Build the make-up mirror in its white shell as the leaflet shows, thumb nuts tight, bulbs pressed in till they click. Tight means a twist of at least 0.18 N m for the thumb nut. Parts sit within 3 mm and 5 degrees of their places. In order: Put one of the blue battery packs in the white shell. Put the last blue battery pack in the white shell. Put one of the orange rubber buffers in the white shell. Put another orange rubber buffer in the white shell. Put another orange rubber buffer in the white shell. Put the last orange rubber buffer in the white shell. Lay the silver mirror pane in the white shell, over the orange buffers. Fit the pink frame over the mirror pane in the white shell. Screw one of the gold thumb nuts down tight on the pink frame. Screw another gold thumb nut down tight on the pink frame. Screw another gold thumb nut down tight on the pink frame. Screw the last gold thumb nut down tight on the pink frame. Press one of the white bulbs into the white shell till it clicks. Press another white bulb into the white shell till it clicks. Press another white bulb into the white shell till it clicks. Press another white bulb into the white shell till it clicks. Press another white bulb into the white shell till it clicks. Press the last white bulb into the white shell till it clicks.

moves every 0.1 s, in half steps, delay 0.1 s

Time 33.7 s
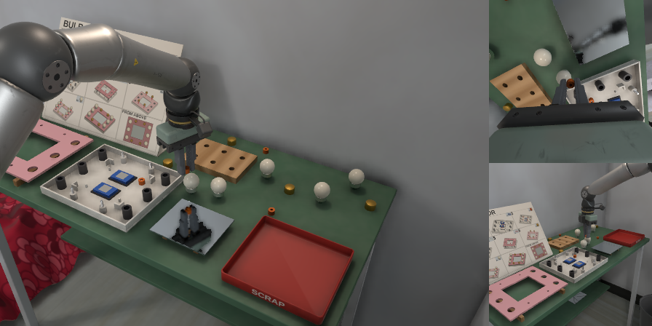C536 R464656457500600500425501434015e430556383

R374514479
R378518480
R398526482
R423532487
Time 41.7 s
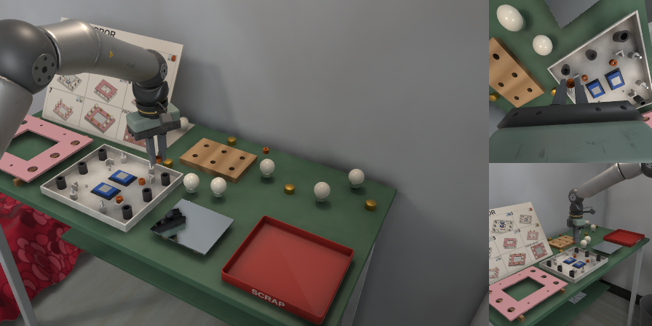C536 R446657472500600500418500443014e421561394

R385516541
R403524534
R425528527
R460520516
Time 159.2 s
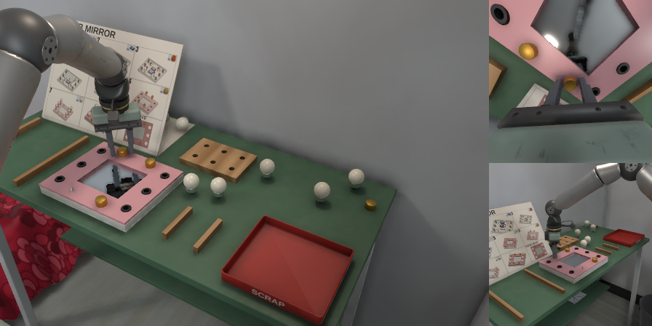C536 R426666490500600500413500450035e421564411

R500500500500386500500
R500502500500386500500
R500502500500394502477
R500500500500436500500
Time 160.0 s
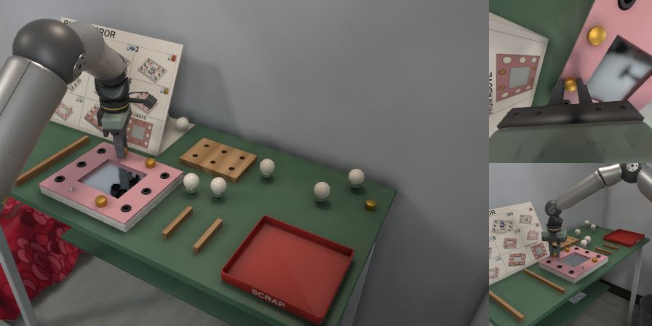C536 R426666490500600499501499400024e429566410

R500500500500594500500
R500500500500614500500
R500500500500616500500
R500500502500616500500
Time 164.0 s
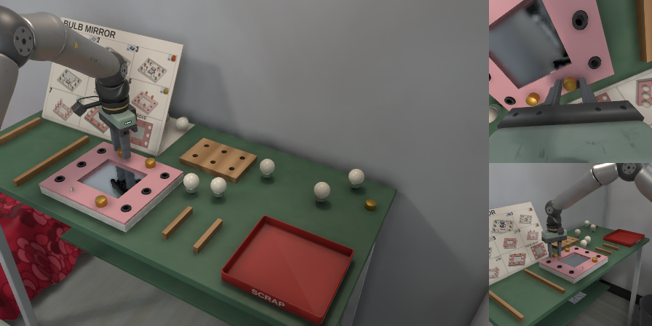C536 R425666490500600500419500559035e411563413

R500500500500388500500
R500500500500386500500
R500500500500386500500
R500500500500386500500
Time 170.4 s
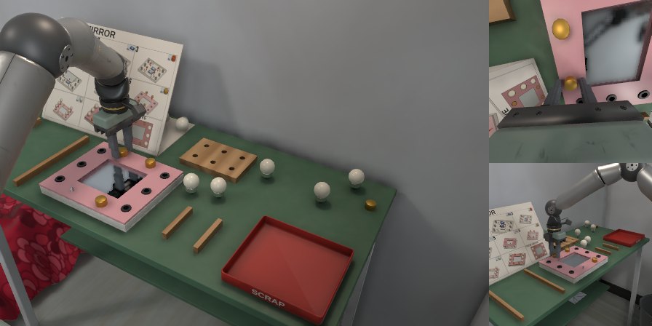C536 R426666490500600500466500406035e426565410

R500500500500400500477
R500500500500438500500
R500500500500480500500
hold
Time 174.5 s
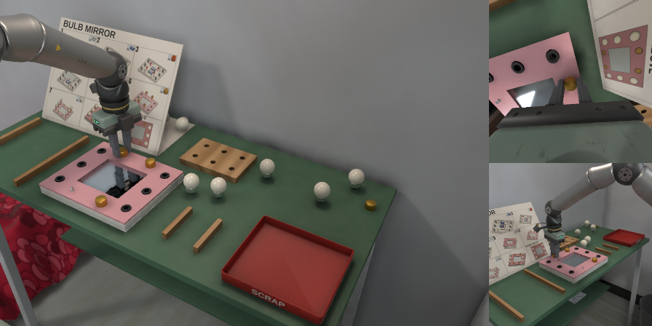C536 R426666490500600500566500575024e396565416

R500500500500500500500
hold
hold
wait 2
R500500500500546500500
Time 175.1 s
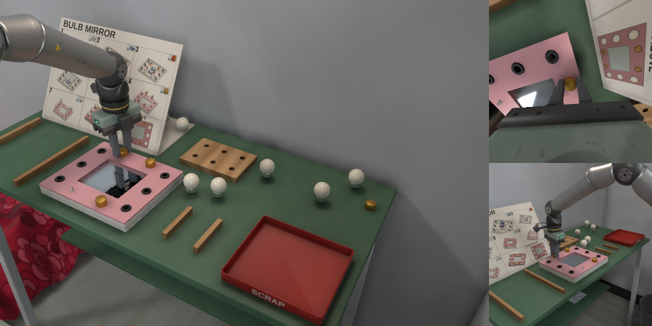C536 R426666490500600500566500575024e396565416

R500500500500596500500
R500500500500614500500
R500500498500616500500
R500500500500612500500
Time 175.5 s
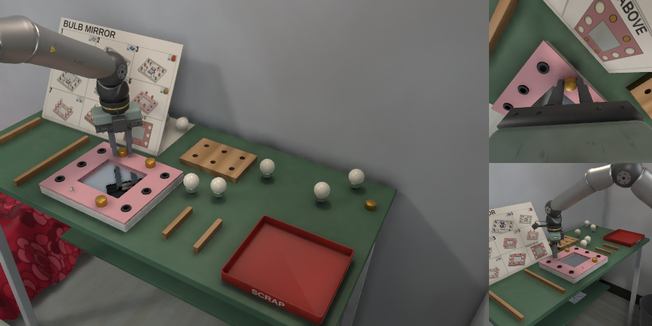C536 R426666490500600500599500516025e390568418

R500500500500604500500e463520510
R500500500498570500500
R500500500500526500515
R500500500500504500509
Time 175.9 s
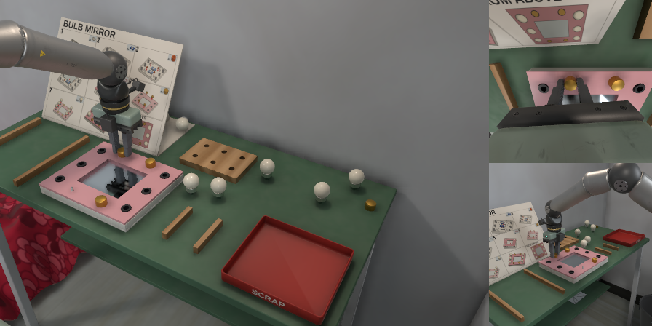C536 R426666490500600500589500455030e384570419

hold
hold
hold
hold
hold
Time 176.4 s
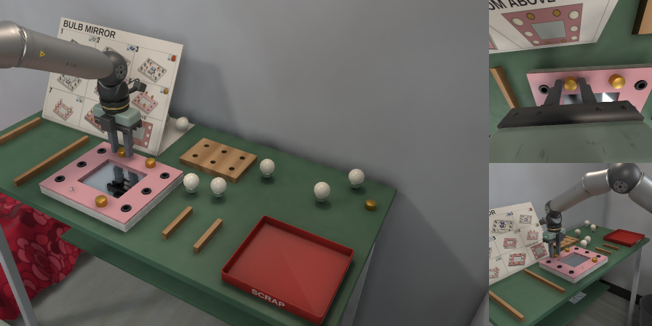C536 R426666490500600500589500455035e384571419

hold
R498502500
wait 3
R500480500e491496496
R509458498500502498506e490488490
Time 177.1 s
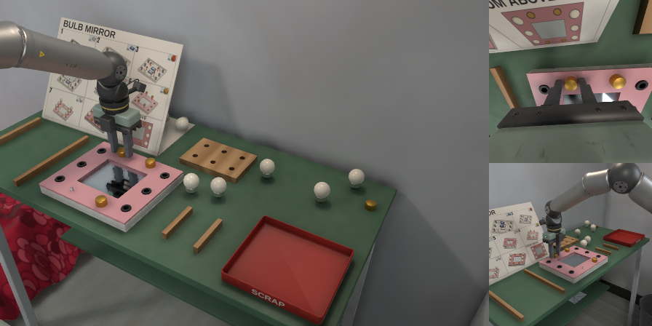C536 R426666490500600500589500455035e383570419

R543450491505504495500e505478485
R586454482510504492500
R614464474512506490500
R627476470513506488500
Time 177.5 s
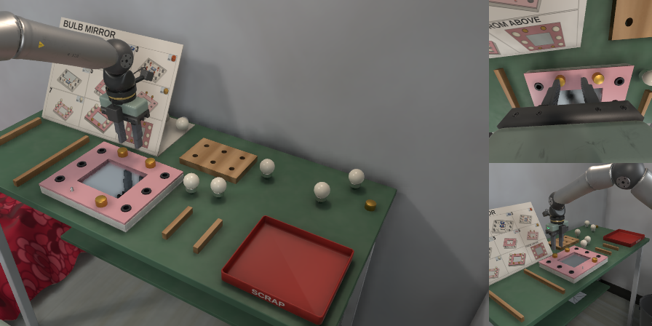C536 R439656488504600505588498453041e388565415

R632482469513506488500
R632482469513508488500
R634480468513508488500
R632480469513506488500
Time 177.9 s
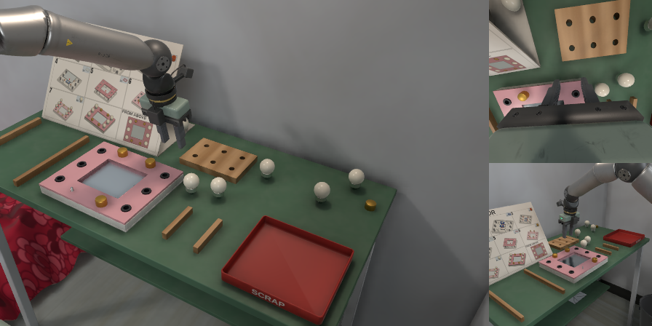C536 R468651481513598514585496447041e401562414

R632480469513506488500
R632480469513506488500
R632480469514506491500
R632482469514506491500
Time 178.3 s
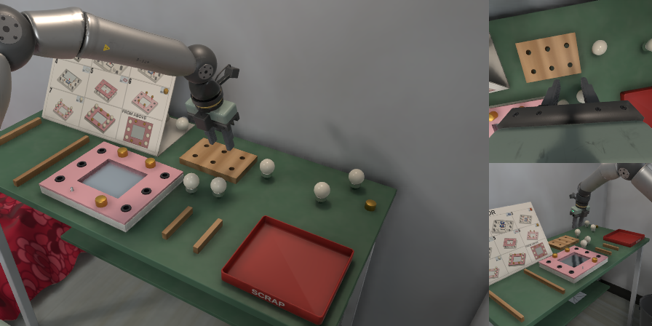C536 R498647474522595523582495443041e416563412

R632482469515506489500
R630480469515506489500
R632478469515506489500
R632480469515506489500
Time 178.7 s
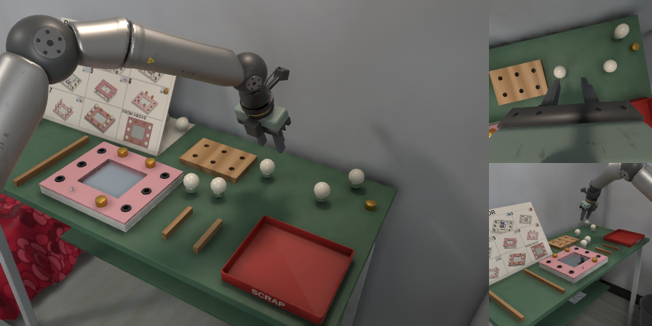C536 R527642467530590532579495439041e434567408

R630480469516506491500
R632478469516506491500
R632480469516506491500
R627482470516506491500
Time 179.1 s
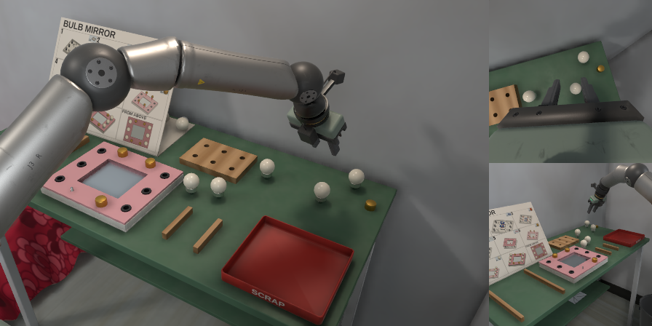C536 R557638460538584540576497435041e455578401

R616486474514504491500
R596490480512504492500
R553496491507502495500
hold
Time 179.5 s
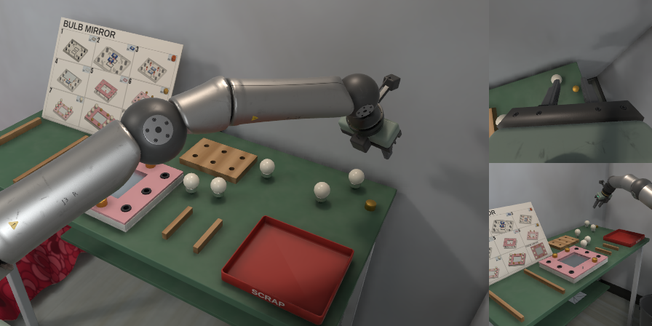C536 R580635455543578546573499432041e472594392

R499498504502500498500
hold
hold
hold
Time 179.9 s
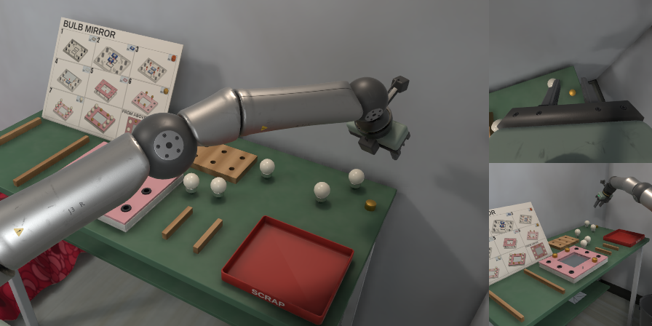C536 R581635455544577547573499432041e472594392

hold
R500530500
R500560500
R500572500
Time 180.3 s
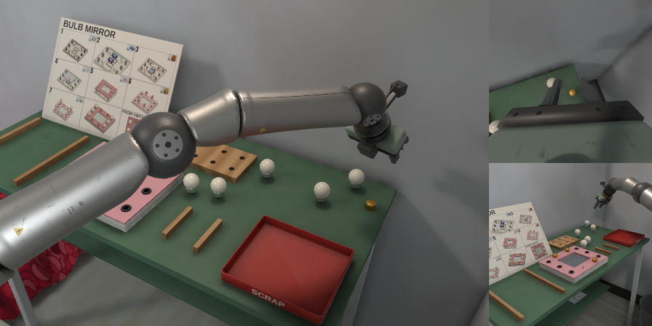C536 R581642455544577547573499432041e471595393

R500572500
R500574500e499524512
R500574500e499528512
R498572500
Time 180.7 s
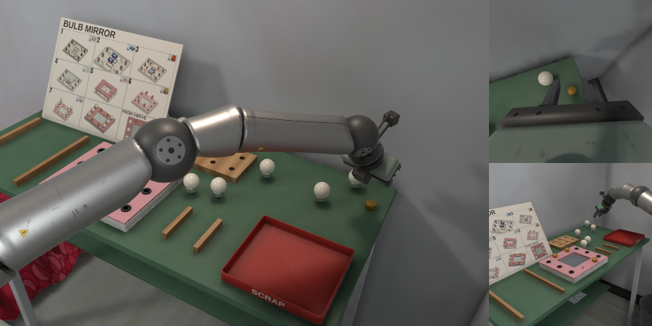C536 R581658455544577547573499432041e472600395

R500570500
R500562500
R500548500
R500524500
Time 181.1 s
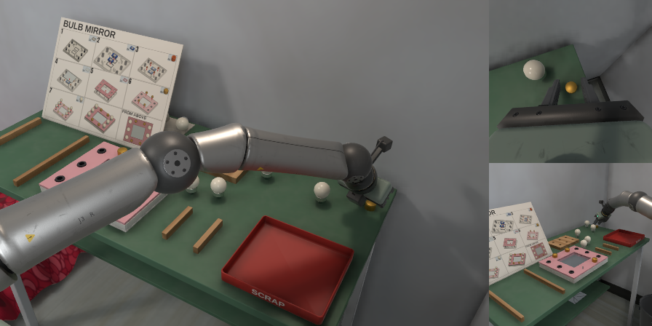C536 R581672455544577547573499432041e473606396

R500506500
hold
R500500500500500500472
R500500500
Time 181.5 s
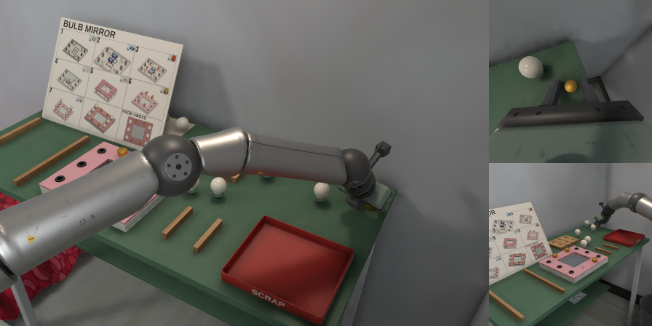C536 R581672455544577547573499432039e473606396

hold
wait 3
R500492500
R498478500498498500500
R486448499491488502500
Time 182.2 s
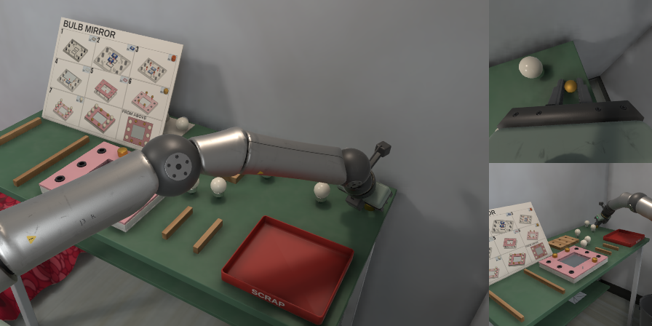C536 R581671455544577547573499432024e473605396

R470422498483476502500
R434418492479466504500
R400434489476460505500
R378456488478458506500
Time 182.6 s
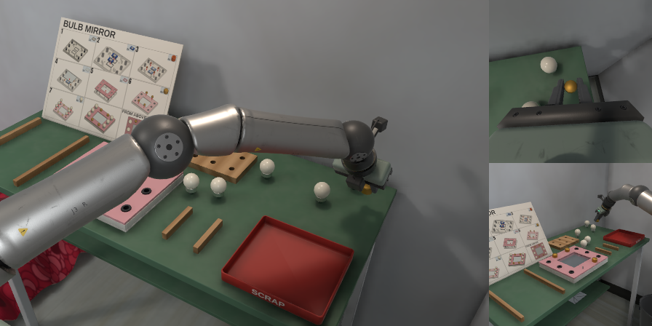C536 R570656454534583544586493449024e465587397

R368482486480458506500
R362498486482458506500
R360506486482456508500e432430502
R362510486484454509500e437440499
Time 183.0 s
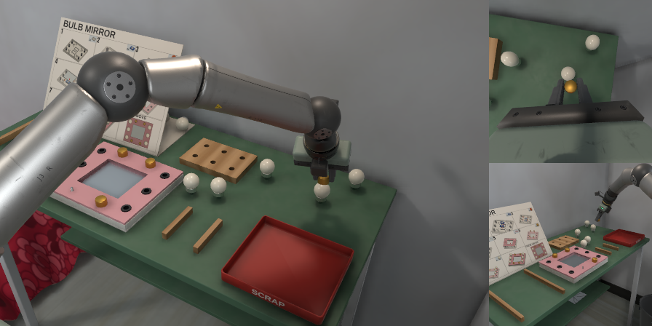C536 R541652451517590540597490480024e449567397

R361510488486454509500
R361508490490454510500
R362508495492454510500
R364506497494454511500
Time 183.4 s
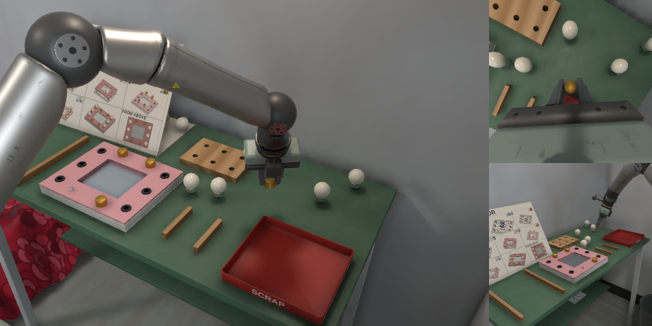C536 R510653448499594535599496515024e437555394

R361506501496454511500
R360506503497454512500
R360506504499454512500
R361506509503454513500
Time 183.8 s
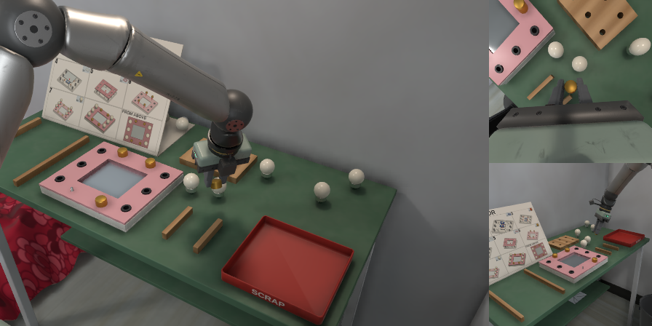C536 R480655448480594529587504548024e428548390

R363504511505454513500
R363504511507456514500
R363504511509456514500
R364502512511456515500
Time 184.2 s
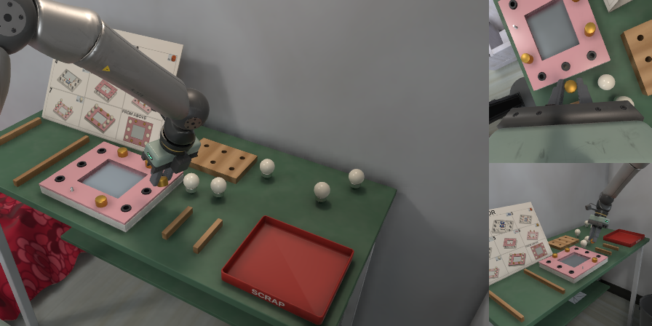C536 R449655450462590523565508575024e422544388

R364502512513458515500
R365506510513460515500
R369510510515460517500
R387518510515464516500
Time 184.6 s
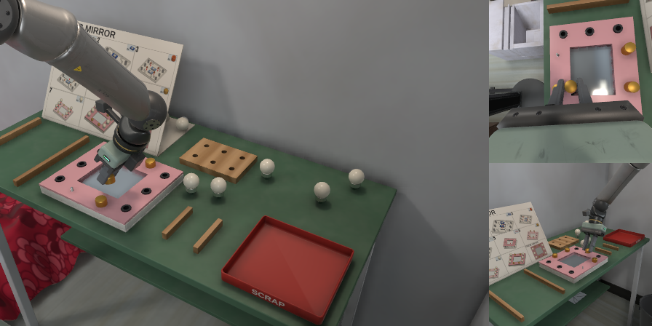C536 R419657452446583516536505593024e418544389

R412522508514472513500
R450516504509486508500
R485504501503496503500
hold
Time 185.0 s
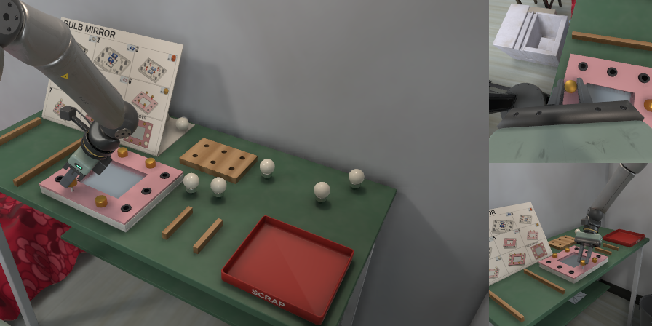C536 R403660453437577513520500598024e418546392

hold
hold
hold
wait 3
R500510500
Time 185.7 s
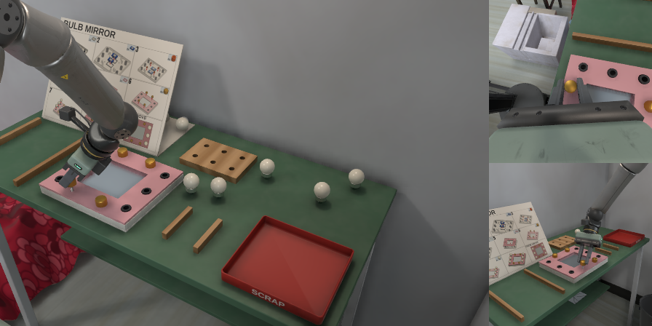C536 R403660453437577513520500598024e418546392

R500520500
R500520500
R500516500e497508512
hold
